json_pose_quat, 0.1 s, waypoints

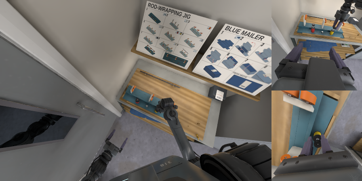R 297 -265 110, 0 0 -100, -97 24 0, 30. L 200 103 201, 60 -68 -42, -75 -66 0, 94. Base. Camera 213 -17 957, 34 -11 -93, -31 -95 0
{"right": {"position": [0.297, -0.265, 0.110], "rotation": [0.001, 0.614, -0.789, -0.002], "gripper": 0.030}, "left": {"position": [0.200, 0.103, 0.201], "rotation": [0.222, 0.767, -0.350, 0.490], "gripper": 0.094}, "base": [0.000, 0.000, 0.000]}

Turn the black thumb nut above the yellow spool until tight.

{"right": {"position": [0.305, -0.240, 0.109], "rotation": [0.004, 0.614, -0.790, 0.001]}, "left": {"position": [0.201, 0.104, 0.201], "rotation": [0.224, 0.769, -0.349, 0.487]}, "base": [0.000, 0.000, 0.001]}
